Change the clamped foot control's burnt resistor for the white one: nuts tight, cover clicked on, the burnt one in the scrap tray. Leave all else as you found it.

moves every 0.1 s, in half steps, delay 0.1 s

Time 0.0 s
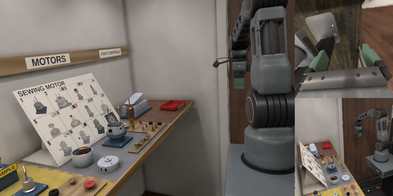C513 R595557500500600499536501593094e584477422

hold
R493498497500504500500
R481496489500508500500
R458494476500516500500
R435492464500526500500
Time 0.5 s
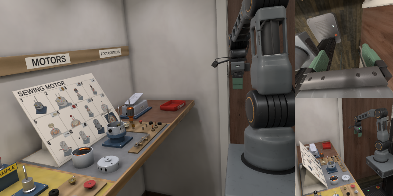C513 R593556499500600499540501592094e583477420

R418488454500532500500
R411486448500534500500
R410486448499536502500
R410486448499536502500
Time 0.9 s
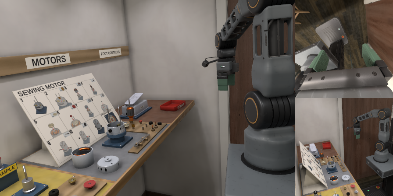C513 R576554489500600500560500580094e581476410

R409486449499536502500
R409486449499536502500
R409486449499538502500
R410486448499538502500
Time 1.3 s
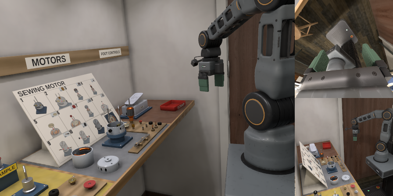C513 R557551478500600500579500562094e583476402

R409486449499536502500
R409486449499536502500
R411486450499536502500
R412486451499534502500
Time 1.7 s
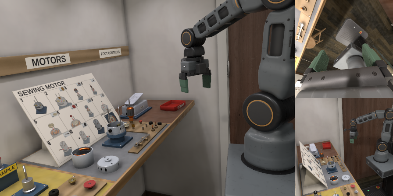C513 R538548467500600500592500539094e587476400

R428488460499528502500
R449492472500520500500
R472496485500512500500
R485498493
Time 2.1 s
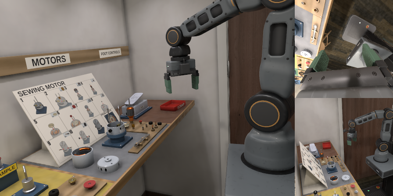C513 R525546460501600501598499521094e586476403

R496500498499502502500
hold
R500500500
hold
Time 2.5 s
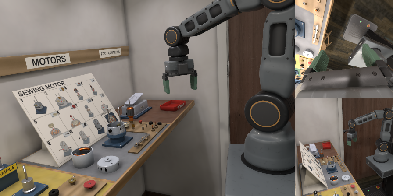C513 R524546459500600500598500520094e586476404

hold
B500500498
B500500492
B500500482
B500500472
B500500463
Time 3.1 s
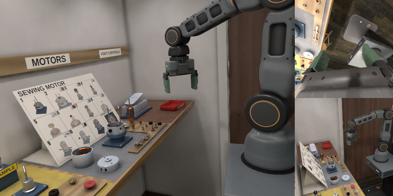C513 R525546461500600500598500518094e586476404

R501500503 B500500456
B500500448
B500500442
B500500435
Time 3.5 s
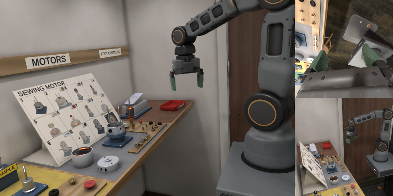C513 R533546469500600500600500505094e586476405

B500500430
B500500425
B500500421
B500500417
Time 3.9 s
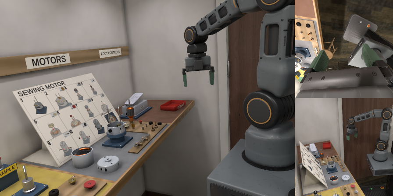C513 R547546480500600500599500485094e587476407

B500500415
B500500414
R502500500 B500500414
B500500414
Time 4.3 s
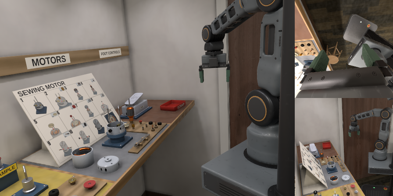C513 R567546490500600500593500462094e588476409

B500500416
B500500419
B500500423
B500500427
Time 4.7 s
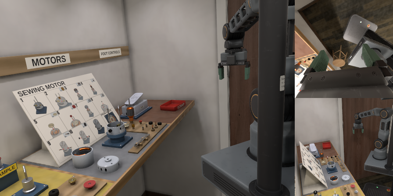C513 R590546494500600500581500441094e590476410

B500500432
R498500501 B500500438
B500500445
B500500453
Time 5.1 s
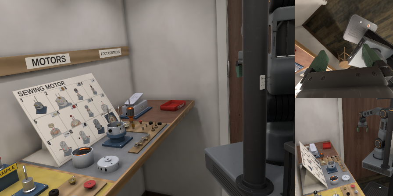C513 R608546493500600500567500426094e592476411

B500500461
B500500470
B500500478
B500500487
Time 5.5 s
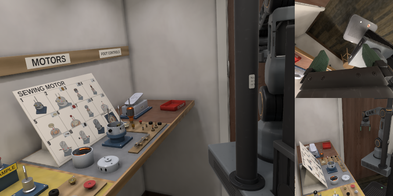C513 R619546491500600500558500418094e593476412

R497500500 B502500495
B511500500
B526500501
B541500501
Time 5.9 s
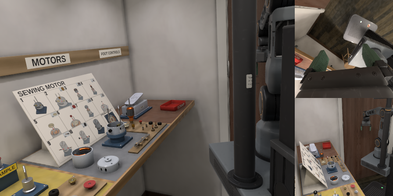C513 R620546491500600500556500417094e593476413

B552500501
B557500501
B556500501
B548500501
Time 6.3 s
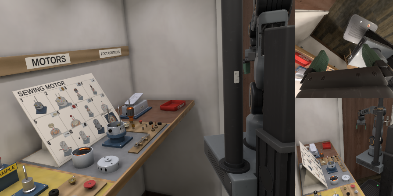C513 R620546512500600500556500417094e593476433

B536500501
B521500500
B508500502
B502500508
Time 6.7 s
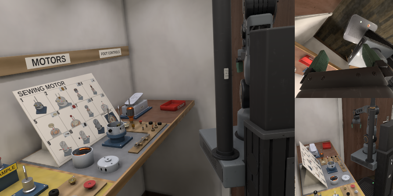C513 R619546528500600500556500417094e592476449

B504500518
B509500528
B513501538
B515501546
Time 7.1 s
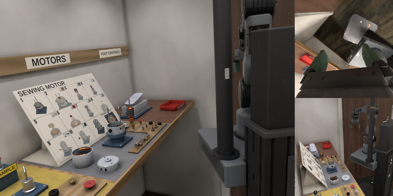C513 R615546531500600500560500420094e592476451

B517501554
R498500501 B519501560
B522502567
B524502572
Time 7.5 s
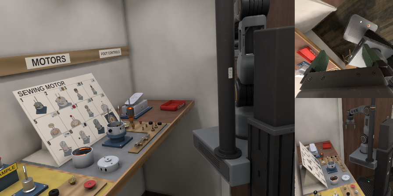C513 R601546540500600500571500430094e590476457

B526502576
B526502579
B527502582
B528502584
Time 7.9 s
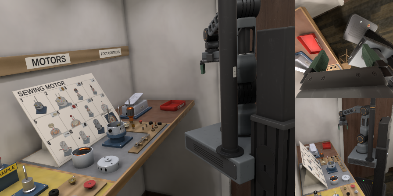C513 R577546549500600500585500447094e584476466

B528502584
B528502584
R500498498 B527502582
B526502579
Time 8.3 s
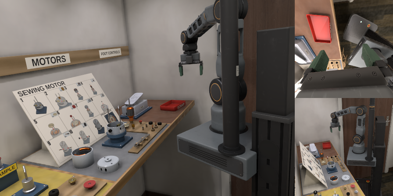C513 R549546553500600500595500469094e577476475

B524502574
B523502569
B521502563
B518502556
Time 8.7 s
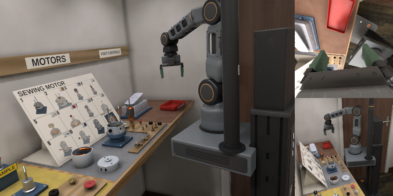C513 R524546551500600500600500491094e568476480

B516501548
R502500500 B513501539
B511501531
B507501523
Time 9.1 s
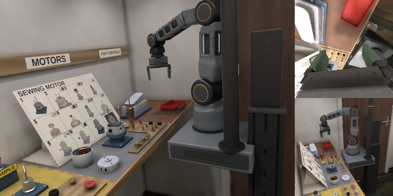C513 R508546546500600500600500506094e562476483

B504501514
R502500501
hold
hold
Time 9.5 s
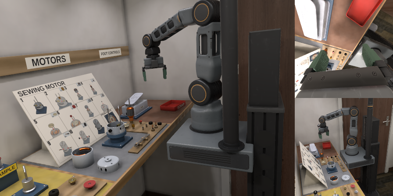C513 R503546544500600500599500510094e560476483

hold
R489502500500508500500 B500500500
R477502500500518500500
R457506502500532500500
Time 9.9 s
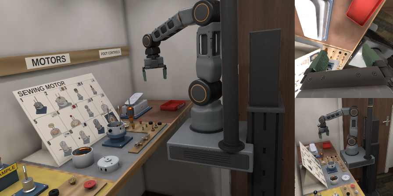C513 R503546544500600500600500508094e560476484

R442510503500544500500
R433516504499552502500
R428522505499554502500
R425530503499542502500
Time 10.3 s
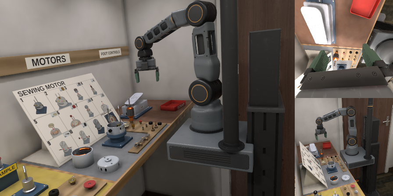C513 R491548545500600500598500479094e553476490

R420538504500528500500
R420548504500514500500
R424556505
R439552504
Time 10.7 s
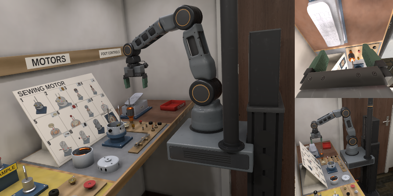C513 R475556545501600500590499457094e541478499

R454540503
R474524502
R489512500
hold
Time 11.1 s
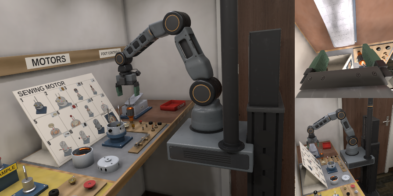C513 R465565546501600500590499457094e531481504

R500500500
hold
hold
R505508510
R512518521
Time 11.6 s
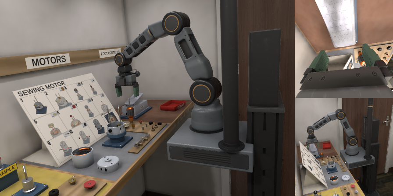C513 R465565546500600500590500457094e531481504

R520534539
R525546551
R522554548
R517552536
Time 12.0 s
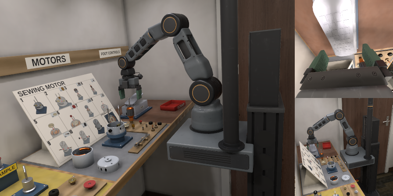C513 R468572553500600500590500457094e529483508

R512548521
R506540513
R502528505
R501514503
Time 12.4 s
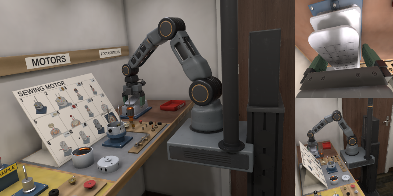C513 R471582559500600500590500457094e526486513

hold
hold
R500500500499500502460
R500500500499500502460
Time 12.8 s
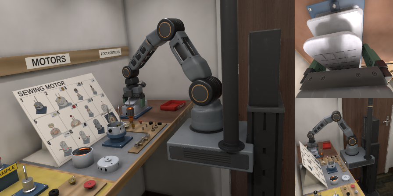C513 R471584559500600500590500457094e526486514

R500500500500500500460
R500500500500500500460
R500500500500500500460
R500500500500500500490
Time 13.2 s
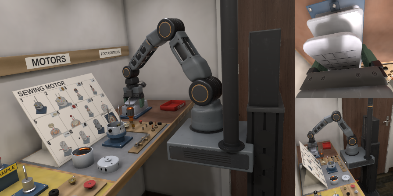C513 R471584559500600500590500457084e526486514

R500500500500500500490
R500500500500500500490
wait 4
R500490500
R501478498
R501454498
R502436501
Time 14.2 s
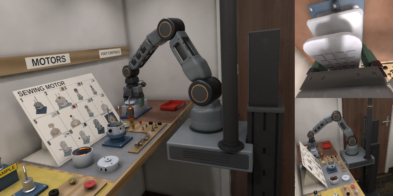C513 R471581559500600500590500457084e526486513

R506436508
R515442518
R536460538
R553484561
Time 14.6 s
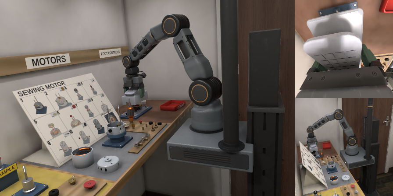C513 R473569561500600500591500458084e531483510

R565500575
R570504579
R572504580
R573506582
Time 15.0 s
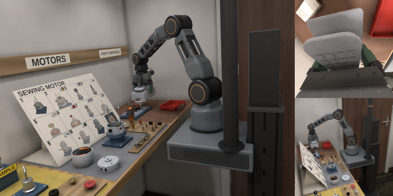C513 R487569577499600499590500457084e534483515

R570512579
R566524574
R554546563
R542562550
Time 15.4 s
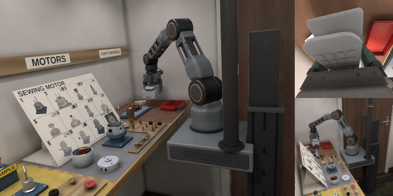C513 R501573593499600499590500457084e537486523

R527558531
R516540516
R506518506
R499506502
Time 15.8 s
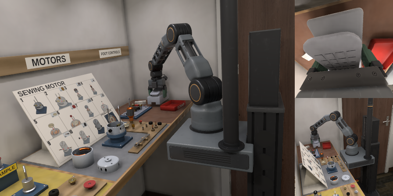C513 R506584599499600499590500457084e537491531

hold
hold
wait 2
R500504500
R500512500
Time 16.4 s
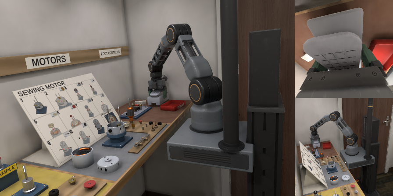C513 R506584599499600500590500457084e537491532

R500518500
R500518500500500500511
hold
R501502498
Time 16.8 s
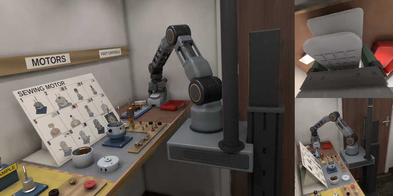C513 R506587599499600500590500457084e536493533

R501500498
hold
hold
hold
R500500500
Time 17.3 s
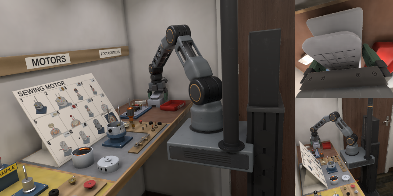C513 R506588599499600500590500457094e536493533

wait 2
R501484498
R499464497
R496434494
R495414490501498498460
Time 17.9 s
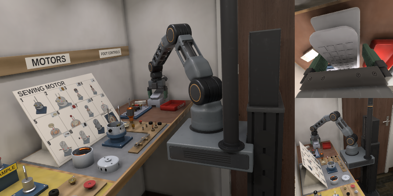C513 R506583599499600500590500457094e537491532

R489422483501492498460
R480450478500482500460
R470480471500462500500
R460496463500446500460
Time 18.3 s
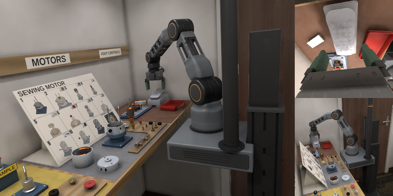C513 R503569595500600500594500466087e538487525

R456506457500438500466
R452510456500436500500
R452510456500436500500
R452510456500438500500
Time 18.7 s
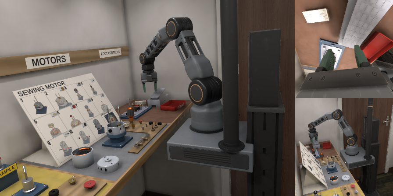C513 R493570586500600501599500511051e536485520

R452510456498438499500
R452510456500436500500
R452512456500436500500
R452510456500438500500
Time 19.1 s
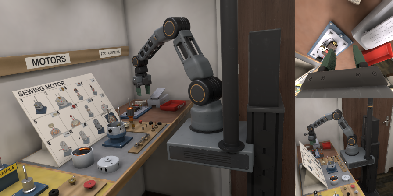C513 R483572577500600500584500554049e533485517

R454510456500438500500
R456510457500440500500
R465508467500452500500
R474506476500466500500
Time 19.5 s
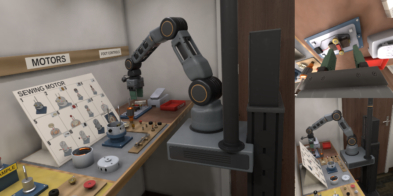C513 R474575567500600500553500585049e529485515

R488502487500482500500
R494500494
R498500499
hold
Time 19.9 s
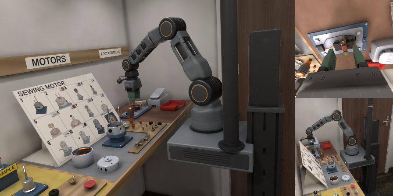C513 R471575565500600501543500590049e528485514

hold
hold
R497502501500506500477
R494504504500514500500
R489508509500526500500
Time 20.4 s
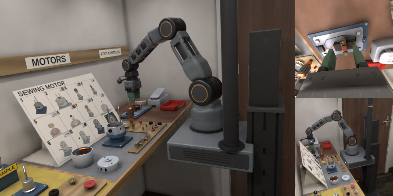C513 R471575565500600500546500589048e527486514

R485512512500538500500
R483514513499546502500
R483516513499546502500
R485516512500536500500
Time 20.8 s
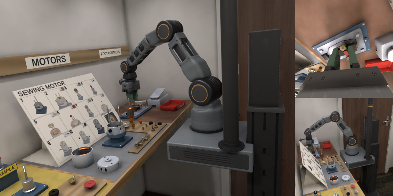C513 R468578568500600500568500573026e525488517

R489518507500522500500
R495520502500510500500
R500522500
R500518500
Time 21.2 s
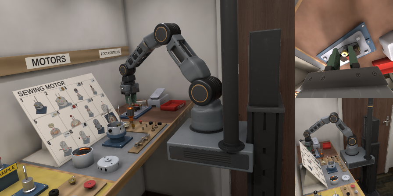C513 R466582569500600500578500562026e522490519

R500512500500500500475
hold
hold
hold
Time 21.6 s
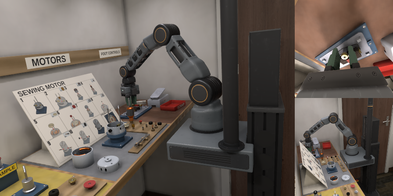C513 R466584569500600500578500562026e521491520

hold
hold
hold
hold
